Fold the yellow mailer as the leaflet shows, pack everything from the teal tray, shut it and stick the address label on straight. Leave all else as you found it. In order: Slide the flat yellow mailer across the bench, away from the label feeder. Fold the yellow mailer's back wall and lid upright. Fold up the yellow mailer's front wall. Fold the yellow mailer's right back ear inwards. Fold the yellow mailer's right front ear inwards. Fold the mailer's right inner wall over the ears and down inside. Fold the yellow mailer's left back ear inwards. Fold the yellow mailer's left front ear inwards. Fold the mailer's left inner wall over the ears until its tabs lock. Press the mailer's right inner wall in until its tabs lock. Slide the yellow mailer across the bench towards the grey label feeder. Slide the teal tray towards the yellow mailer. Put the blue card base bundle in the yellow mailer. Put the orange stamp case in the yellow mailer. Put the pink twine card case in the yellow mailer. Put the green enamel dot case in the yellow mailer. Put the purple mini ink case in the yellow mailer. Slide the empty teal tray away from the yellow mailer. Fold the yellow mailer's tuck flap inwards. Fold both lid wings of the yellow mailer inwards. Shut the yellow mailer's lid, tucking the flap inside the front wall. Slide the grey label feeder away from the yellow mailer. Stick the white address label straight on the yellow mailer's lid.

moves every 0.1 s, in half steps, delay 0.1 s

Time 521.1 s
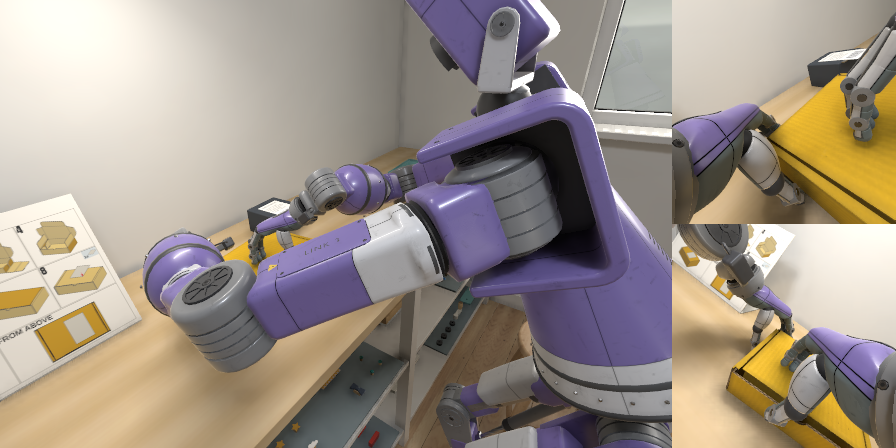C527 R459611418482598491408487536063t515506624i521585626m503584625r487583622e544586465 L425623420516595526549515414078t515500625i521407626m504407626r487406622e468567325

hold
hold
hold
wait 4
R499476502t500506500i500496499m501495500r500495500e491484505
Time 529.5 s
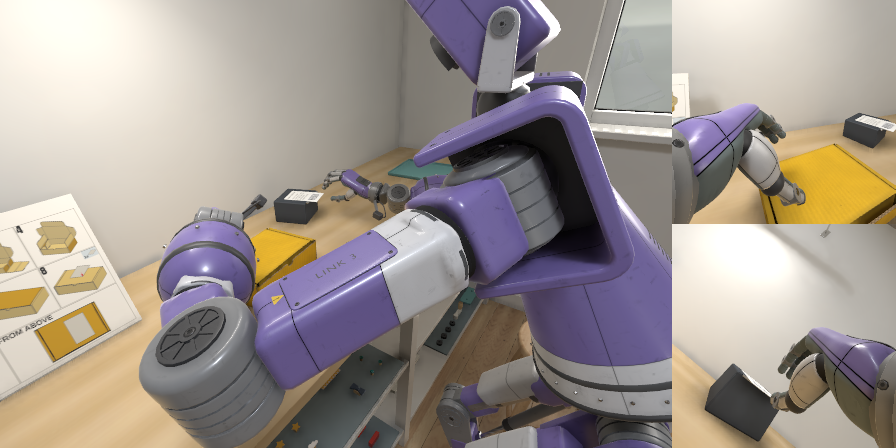C527 R492605509426549547452413514030t515524625i521569626m504569625r487570622e612591472 L442593418516578560577529443078t515500625i521407626m504407626r487406622e473562302

R497466501501500503500e490538433 L499466502501500503500e517516505
R499452502e478538413 L500452500e524510510
R500450500e473518419 L498448499e525504513
R501456498e473500434 L500458500e526500515
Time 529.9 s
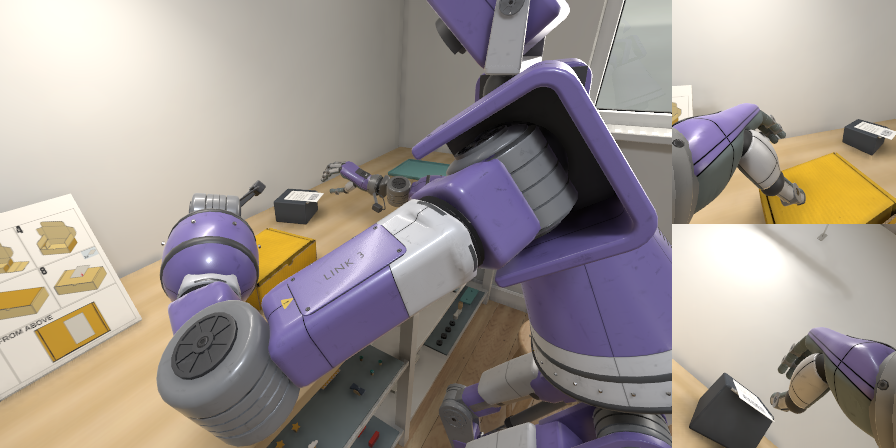C527 R492597509426547547453413514030t515524625i521569626m504569625r487570622e610596462 L442585418515578561576530443078t515500625i521407626m504407626r487406622e476564303

R501472498e477492451 L502474501e525506517
R502496501499500497500e486498470 L502498501499500497500e522520516
Re496502490 L500508500e513522510
R500504500
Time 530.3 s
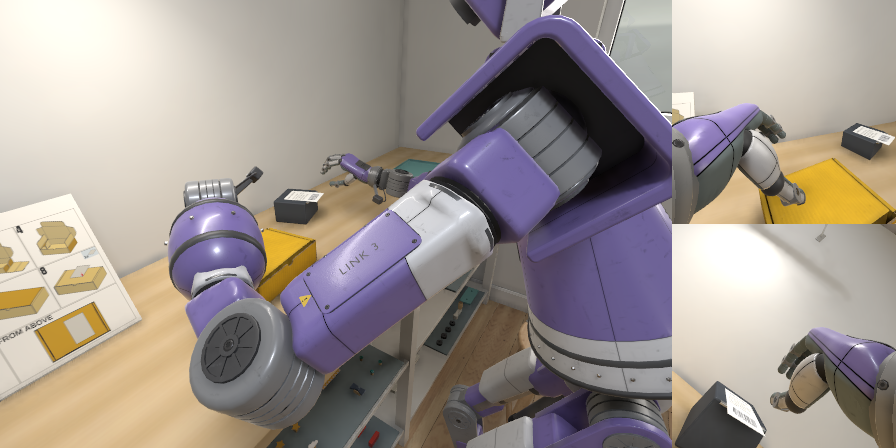C527 R492593509426549547452413514030t515524625i521569626m504569625r487570622e606596451 L442582418516578560577528442078t515500625i521407626m504407626r487406622e482567307

hold
hold
hold
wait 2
Re503498503
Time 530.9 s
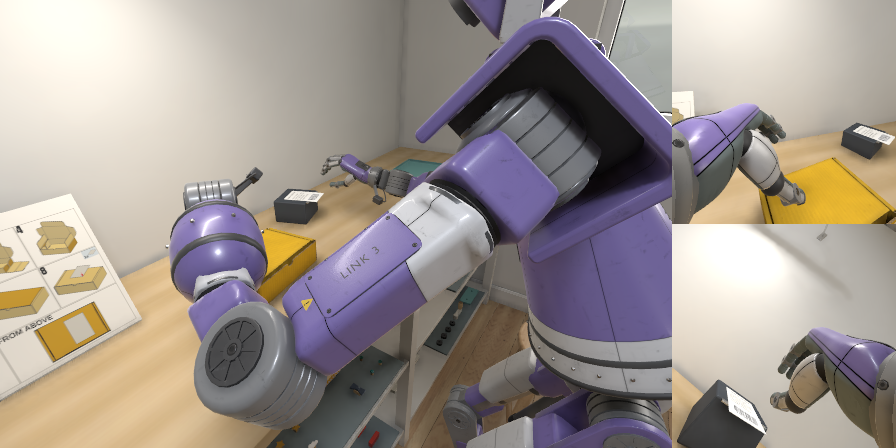C527 R492593509426549547452413514030t515524625i521569626m504569625r487570622e606596451 L442581418516578560577529442078t515500625i521407626m504407626r487406622e481567307

Re506496507
Re507492509
Re509490515
Re512484523
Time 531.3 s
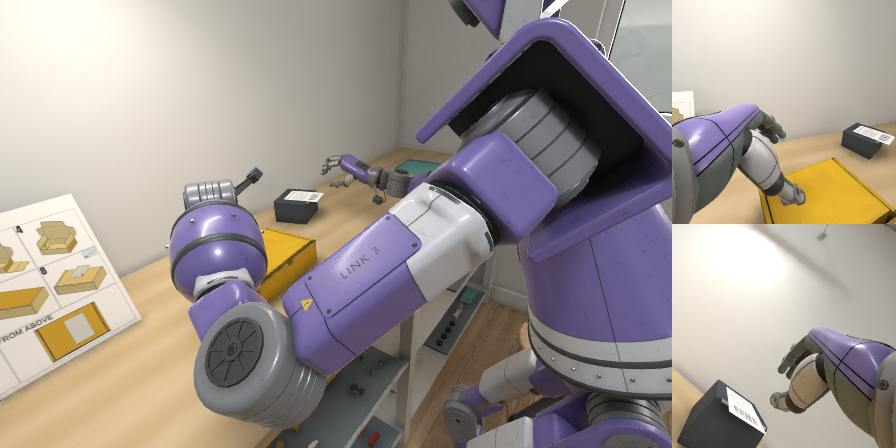C527 R492593509426549547452413514030t515524625i521569626m504569625r487570622e606595452 L442581418516578560577529442078t515500625i521407626m504407626r487406622e481567307

Re517474536
Re521460552
Re522446566
Re517444563
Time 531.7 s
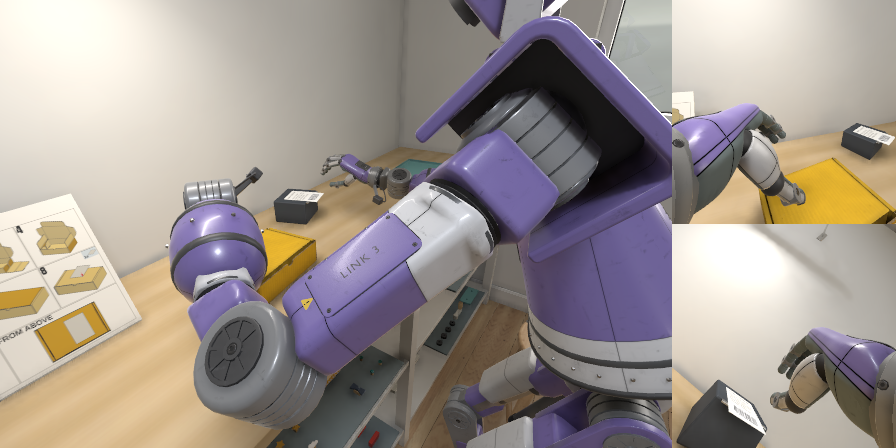C527 R492593509426548547452413514030t515524625i521569626m504569625r487570622e610590459 L442581418516578560577529442078t515500625i521407626m504407626r487406622e481567307

hold
hold
hold
hold
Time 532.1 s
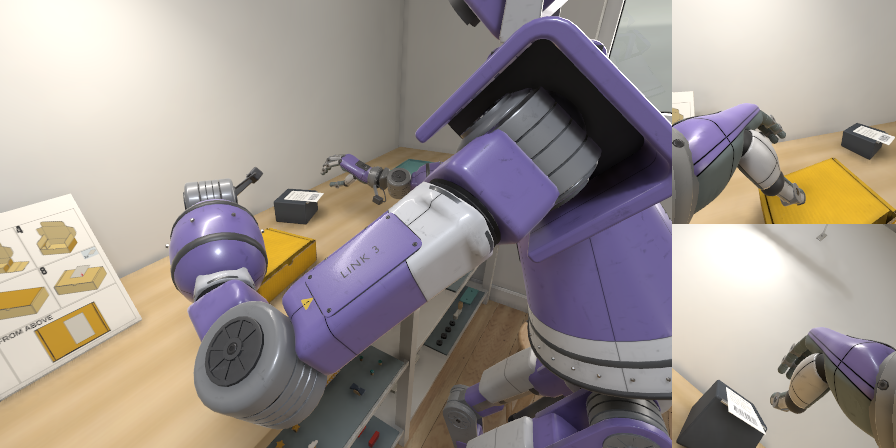C527 R492593509426548547452413514030t515524625i521569626m504569625r487570622e612583467 L442581418516578560577529442078t515500625i521407626m504407626r487406622e481567307

R494528504e489510495 Lt500498500i500501500m500503500r500502500
R488554508e477514492 Lt500492500i500507500m500508500r500508500
R483564510 Lt500489500i500510500m500511500r500511500
R480556511 Lt500490500i500510500m500512500r500511500
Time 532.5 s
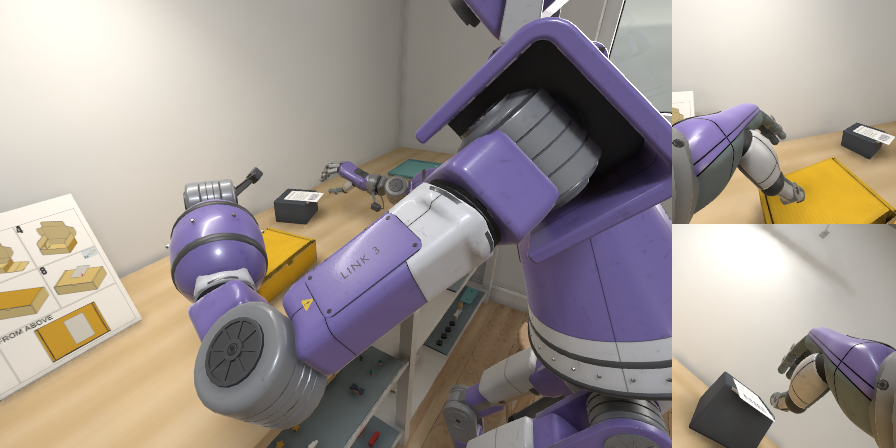C527 R490600510426548547452413514030t515524625i521569626m504569625r487570622e609585466 L442581418516578560577529442070t515496625i521411626m504412626r487411622e481567307

R479546513 Lt500490500i500510500m500512500r500511500
R476532516 Lt500491500i500511500m500513500r500512500
R473522517500500500500 Lt500491500i500512500m500513500r500512500
R474518515 Lt500491500i500513500m500513500r500513500
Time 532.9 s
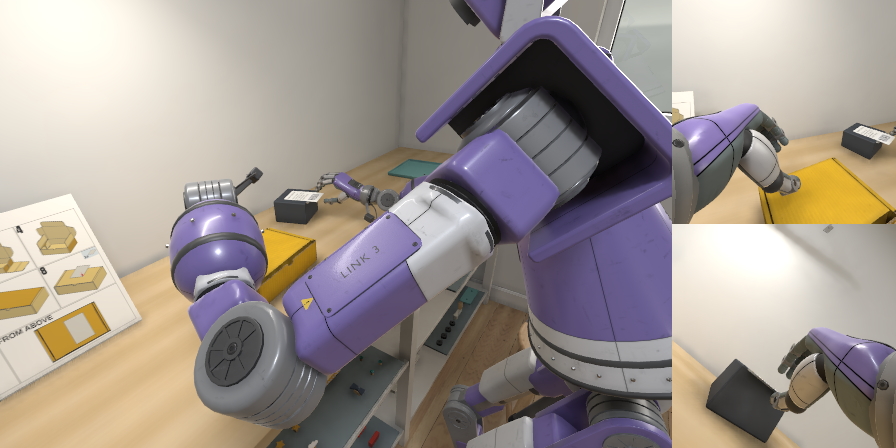C527 R485609513426548547452413514030t515524625i521569626m504569625r487570622e600585469 L442581418516578560577529442040t515482625i521426626m504430626r487427622e481567307

R485510511 Lt500490500i500514500m500512500r500513500
Lt500489499i500507499m500506499r500506500
R500500500 Lt500488499i500508499m500504499r500506499
Lt501495499i500505499m500503499
